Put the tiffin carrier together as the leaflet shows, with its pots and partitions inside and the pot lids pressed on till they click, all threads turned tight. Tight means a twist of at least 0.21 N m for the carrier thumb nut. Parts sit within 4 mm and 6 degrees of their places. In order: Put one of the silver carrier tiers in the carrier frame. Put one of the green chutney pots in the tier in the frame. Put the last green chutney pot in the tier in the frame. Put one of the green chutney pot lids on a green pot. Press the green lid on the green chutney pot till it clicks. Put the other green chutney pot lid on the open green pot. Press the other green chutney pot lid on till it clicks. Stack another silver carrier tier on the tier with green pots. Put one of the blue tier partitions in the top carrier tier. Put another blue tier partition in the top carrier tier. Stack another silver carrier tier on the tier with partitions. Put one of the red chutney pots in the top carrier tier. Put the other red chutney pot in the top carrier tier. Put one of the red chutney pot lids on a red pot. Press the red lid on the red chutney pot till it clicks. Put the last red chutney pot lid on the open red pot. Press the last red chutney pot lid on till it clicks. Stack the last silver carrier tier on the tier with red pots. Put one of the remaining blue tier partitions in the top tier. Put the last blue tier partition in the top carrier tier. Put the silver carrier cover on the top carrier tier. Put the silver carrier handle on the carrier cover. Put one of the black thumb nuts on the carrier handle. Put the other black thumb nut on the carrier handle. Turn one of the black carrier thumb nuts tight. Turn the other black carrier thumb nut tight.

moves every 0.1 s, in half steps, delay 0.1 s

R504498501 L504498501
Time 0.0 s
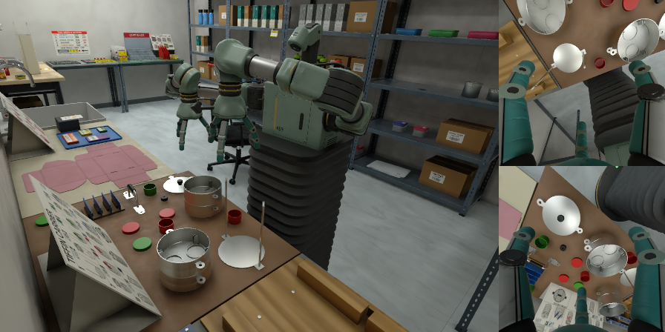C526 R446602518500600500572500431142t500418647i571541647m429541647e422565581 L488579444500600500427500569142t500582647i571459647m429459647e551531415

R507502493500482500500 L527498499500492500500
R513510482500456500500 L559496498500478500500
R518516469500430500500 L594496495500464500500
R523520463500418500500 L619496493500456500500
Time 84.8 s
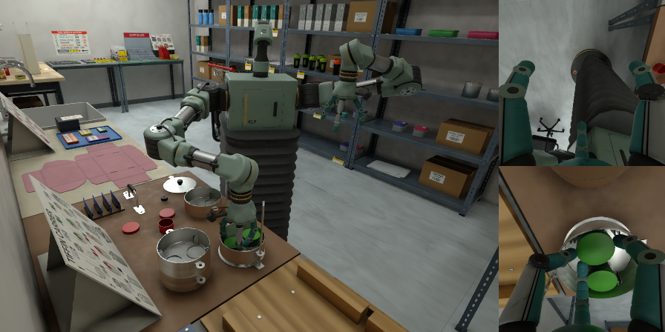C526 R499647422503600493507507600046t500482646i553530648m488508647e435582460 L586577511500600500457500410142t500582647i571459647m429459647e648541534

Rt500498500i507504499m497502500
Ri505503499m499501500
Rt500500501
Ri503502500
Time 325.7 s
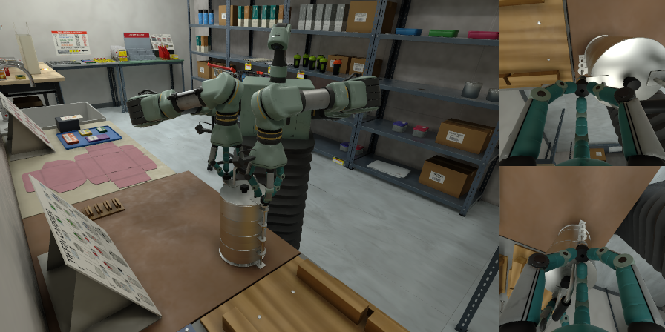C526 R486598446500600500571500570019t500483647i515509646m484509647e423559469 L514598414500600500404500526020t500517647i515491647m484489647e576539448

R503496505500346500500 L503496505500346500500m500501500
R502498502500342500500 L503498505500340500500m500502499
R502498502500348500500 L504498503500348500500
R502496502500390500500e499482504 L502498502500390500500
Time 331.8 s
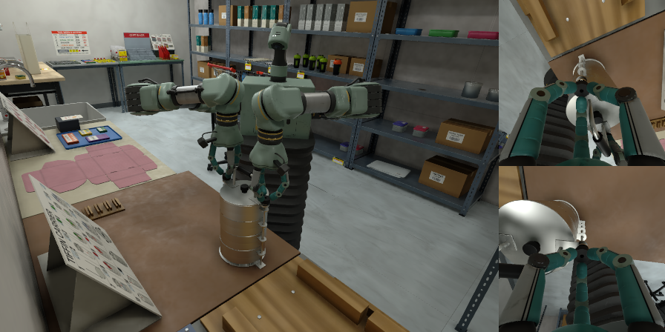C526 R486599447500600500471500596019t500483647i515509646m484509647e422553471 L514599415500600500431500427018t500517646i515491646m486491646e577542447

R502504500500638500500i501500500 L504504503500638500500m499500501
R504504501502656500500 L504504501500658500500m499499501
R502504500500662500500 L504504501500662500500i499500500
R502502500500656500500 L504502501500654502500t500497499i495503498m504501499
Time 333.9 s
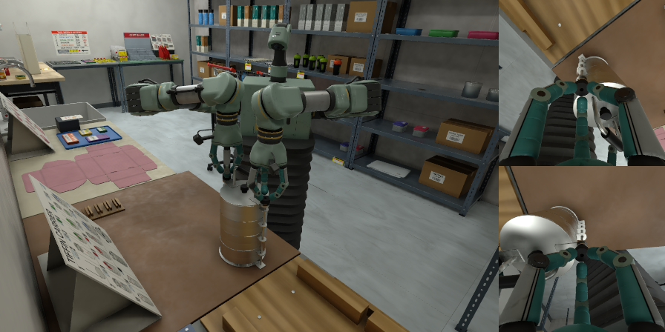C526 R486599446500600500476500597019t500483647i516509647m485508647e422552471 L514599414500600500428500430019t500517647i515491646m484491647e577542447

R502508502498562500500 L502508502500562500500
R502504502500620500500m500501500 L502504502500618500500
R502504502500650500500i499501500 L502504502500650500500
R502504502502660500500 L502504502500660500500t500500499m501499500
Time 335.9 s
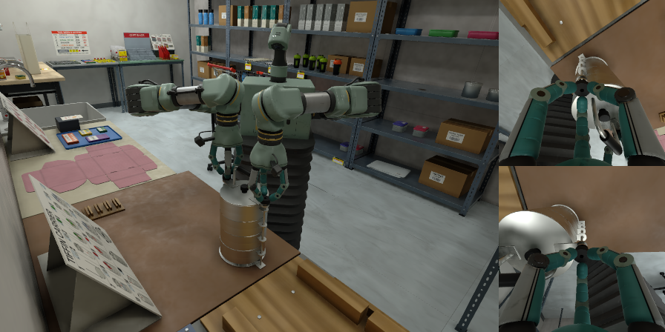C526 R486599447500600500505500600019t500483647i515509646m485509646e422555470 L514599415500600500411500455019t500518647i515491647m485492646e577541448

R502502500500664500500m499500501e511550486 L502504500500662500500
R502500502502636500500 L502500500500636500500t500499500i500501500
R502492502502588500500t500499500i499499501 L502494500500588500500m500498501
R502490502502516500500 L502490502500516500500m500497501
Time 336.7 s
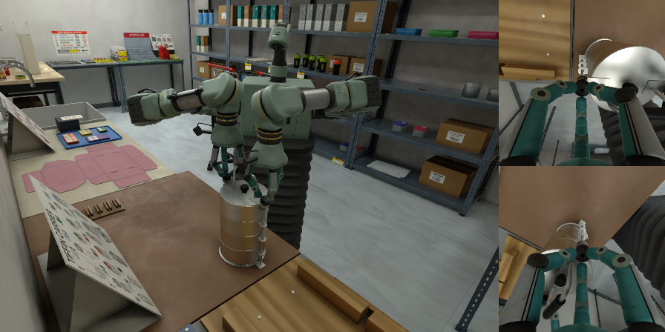C526 R486599446500600500555500583019t500482647i515508647m484509647e423557470 L514598414500600500400500507019t500517647i515492647m485490647e576540448

R504496503500340500500 L504498503500340500500
R502502502500368500500 L504502503500366500500
R502508502498414500500 L502508502500414500500
R502510502498488500500 L502510502500488500500
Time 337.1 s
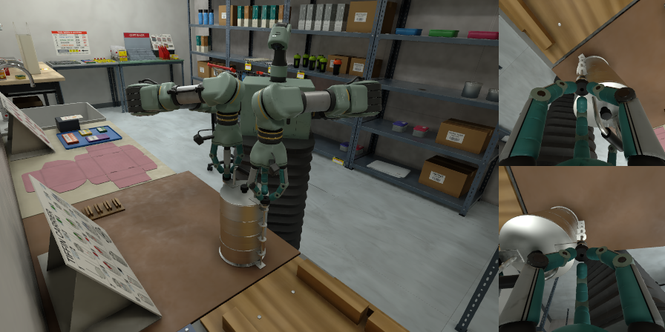C526 R486599446500600500476500597019t500482647i515508646m484509647e422552471 L514599415500600500428500430019t500517647i515492647m485491647e577542447

R502508502498562500500 L502508502500564500500
R502504502500620500500i500501501m501500500 L502504502500620500500t500501500
R502504500500650498500t500501500e506542489 L502504502498650500500
R502504500500660498500 L502504502500660500500
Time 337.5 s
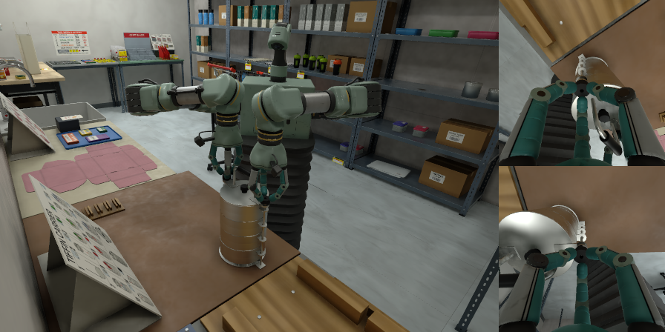C526 R486600447500600499506501600019t500482647i515507646m485510647e422555471 L514600415500600500411500455019t500517646i515491647m485492647e576541447

R502504500500662500500i500503501m500499499 L504502501500662500500
R504500501502636500500m500498499 L502500500500636500500m501498500
R504494501502590500500 L502492500500588500500
R504490501500516500500i500503501 L502490500500516500500
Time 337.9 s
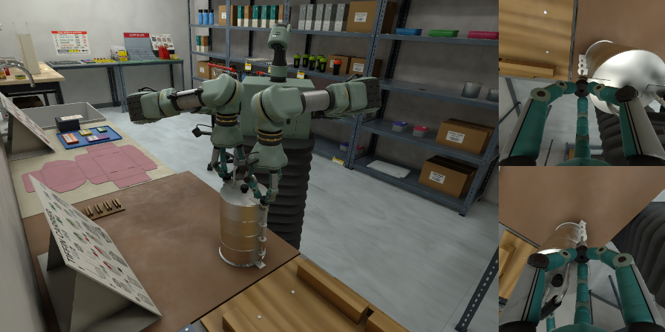C526 R486599446500600500577500563019t500483647i515508646m485510646e423560469 L514600415500600500407500536019t500518646i515491647m484493647e576539448

R502490502500440500500i500503501m501498500e500486502 L504490503500440500500t500500501
R502492502498384500500i500501500e497476506 L504494503500382500500
R501494504500354500500i500499500m500500501e497468508 L503496505500352500500
R503496505500344500500m500501500 L501496504500342500500m500501500
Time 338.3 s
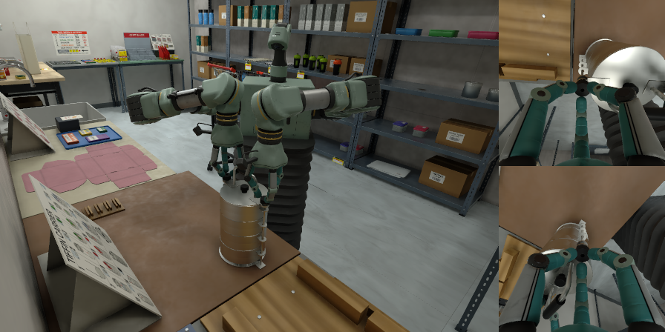C526 R486599446500600500555500583019t500483647i515510647m485508646e423557470 L514599414500600500400500506019t500518647i515492647m485490647e576539448

R504496503500340500500 L501496504500340500500t500500499e499522494
R502498502500366500500 L502496502498366500500
R502498502500414500500 L504498503500414500500
hold
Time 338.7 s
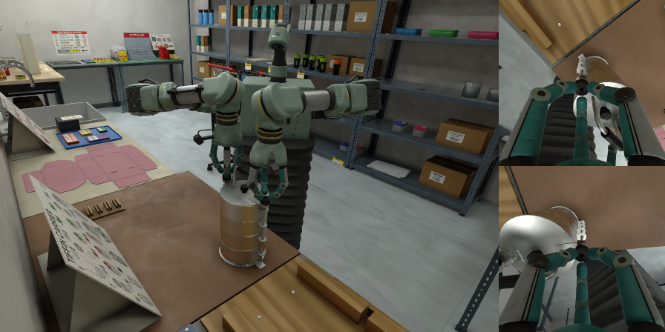C526 R486598446500600500476500597019t500483647i515509647m485509646e422551471 L514598414500600500428500430019t500518646i515492647m485491647e577541447

hold
hold
hold
R502504502 L502504502
R502510500500508500500 L502510502500508500500
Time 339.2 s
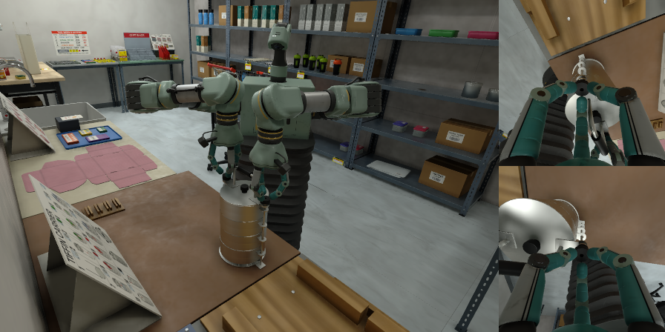C526 R486599446500600500466500594019t500483647i515509647m485509646e422551471 L514599414500600500436500424019t500518646i515492647m485491647e577541447

R502510500500550500500 L502512502500550500500
R502506500500598500500 L502506502500598500500
R502504502500638500500t500499500e506540489 L502506502498638500500
R502504502500656500500m499499501 L502504500500656502500
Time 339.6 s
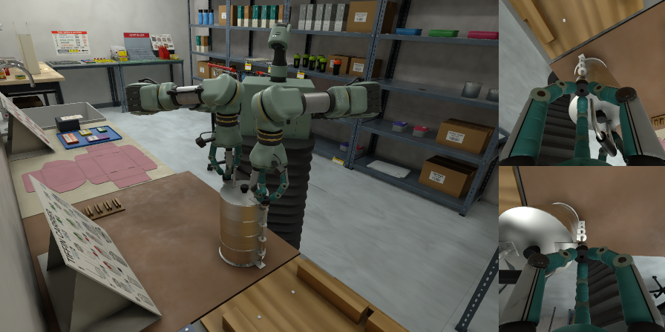C526 R486600446500600500496500600018t500483646i515509647m486510646e422554471 L514599415500600500416500446019t500518646i515491646m485493646e576541447

R502502502500660500500 L502504500500662502500t500499500m500498500
R502502502500654500500 L502502500500654500500m500497501
R502496500500612500500 L502498502500612500500
R504490501500556500500i499500499m499498500 L502492502500556500500
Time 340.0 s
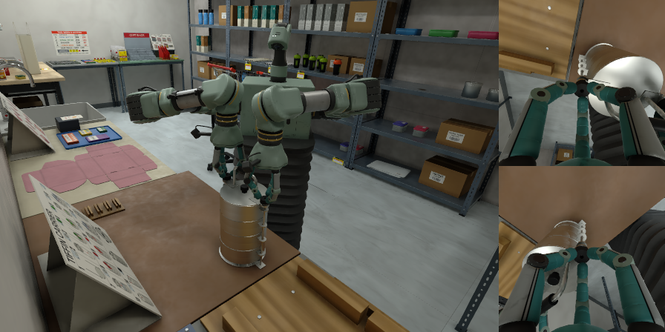C526 R486600446500600500573500568019t500482646i516509647m485510647e423560469 L514600414500600500404500529019t500518646i515491646m484492646e576539448

R504490501502474500500t500500501 L502490502500474500500
R504492503500408502500m499498500 L504492503500408500500
R503494505500364502500m500500499e497472506 L504494503500364500500
R501494504500346500500i501500501m501501500 L503496505500346500500m500501499
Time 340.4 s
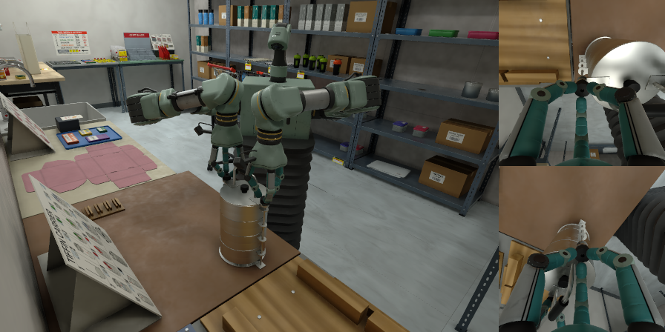C526 R486599446500600500564500577019t500482647i514509646m484508647e423557470 L514599414500600500401500517019t500517646i515492647m485490647e576539448

R502496502500340500500 L503496505500342500500e501520494
R502498502500348500500t500500499 L502498502500348500500m500501500
R502504502500390500500 L502504502498390500500
R504510503500446500500 L502510502500446500500
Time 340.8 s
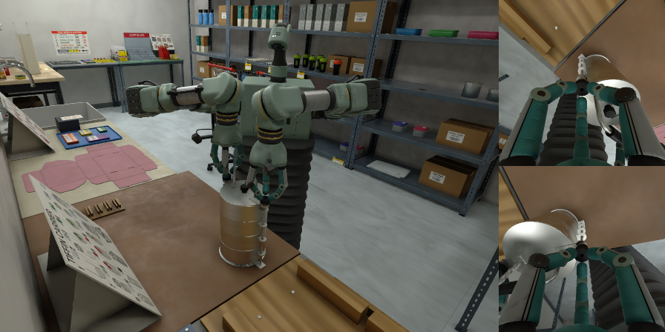C526 R486599446500600500483500598019t500483647i516509647m485509647e422552471 L514599414500600500423500436019t500517646i515492647m485491647e577541447

R502510502500528500500 L503510505500526500500
R502506502500594500500 L504506503500592500500
R502504502500638500500 L504506501498638500500
R502504500500656500500m498499501 L502506500500656500500
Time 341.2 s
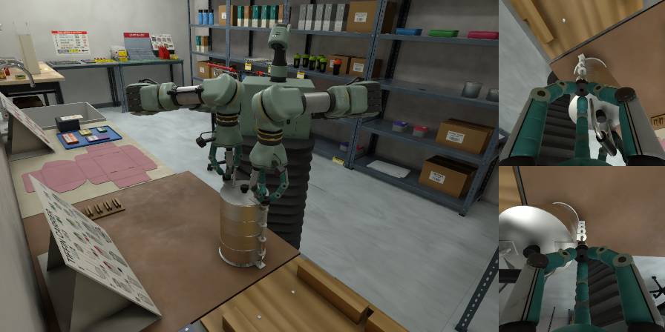C526 R486600447500600500495500600019t500482646i516508647m487510646e422554471 L514599415500600500416500446018t500517646i515491647m485493646e577541447

R502504500500662500500 L502504500500662500500t500501500
R502502500500656500500i499501500m497499501e510544488 L502504500500656500500m499497501
R500496500500614500500t500501501m497498501 L502498500500614500500
R502492500500556500500i499501499 L502492500500558500500m499496501
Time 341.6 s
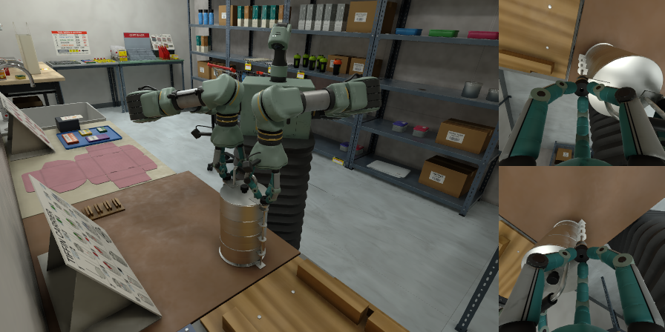C526 R486600447501600500573500568019t500482646i516509647m486510646e423560469 L514599415500600500404500529019t500518646i515491646m485493646e576539448

R502490500500476502500i499500499m496498501 L502492500500476500500
R502492502500410502500m499500500 L502492502500408500500m500499500
R501494504500364502500m501501500 L503494505498364500500t500499500m500501500e499516494
R501494504500346500500 L503496505498346500500
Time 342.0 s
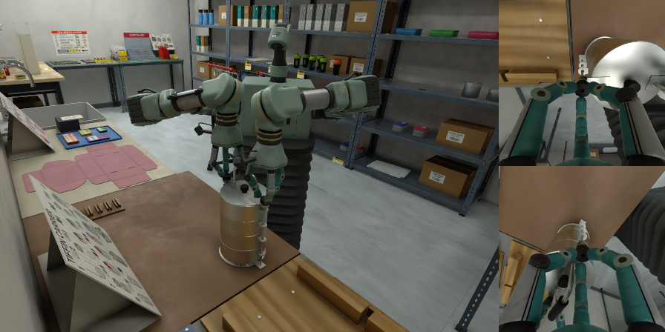C526 R486599446500600500564500577019t500483647i515509646m483508647e423557470 L514599414500600500401500517020t500518646i515492647m484490647e576539448

R503496505500342500500 L503496505500342500500
R504498503500348500500 L502498502500348500500
R502504502500390500500 L502504502500388500500
R502510502500446500500 L502510502500446500500
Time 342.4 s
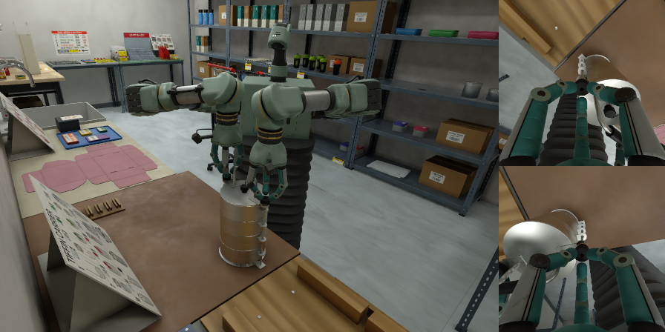C526 R486599446500600500483500598018t500483647i515509646m485509647e422551471 L514599414500600500423500436019t500517646i515492647m484491647e577541447

R502510502500528500500e501526494 L502510502500528500500
R502506502500594500500 L502506502500594502500
R502504502500638500500t500499499i501500501 L504504503500638500500
R502504502500656500500 L502502502500656500500t500501500m501500500
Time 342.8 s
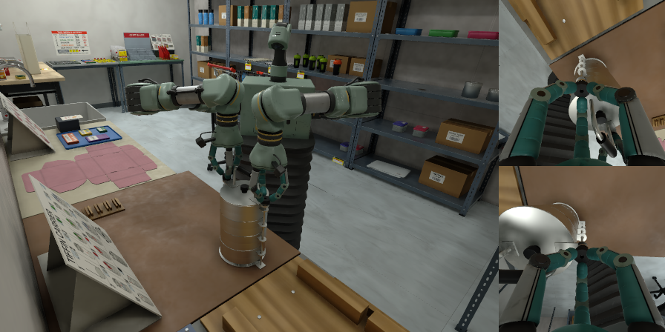C526 R486600446500600500495500600018t500483647i515508646m485509647e422555471 L514600414500600500416500446019t500517646i515491646m484491647e577541447

R502504500500662500500 L502502502500662500500
R502502500500656500500 L502502502500654500500
R504496501500614500500 L504496503500614500500t500500501
R504490501500556500500i500502501 L504490501500556500500
